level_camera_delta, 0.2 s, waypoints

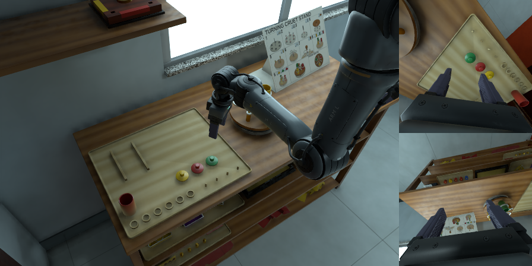R 631 651 767, -23 91 35, -84 0 -54, 94. L 62 749 724, -8 100 0, -43 -3 -90, 64. Base. Camera 923, 0 73 68, 100 0 0

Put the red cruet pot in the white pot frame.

R500501501499501499500 L451504463500481503500 B500500500
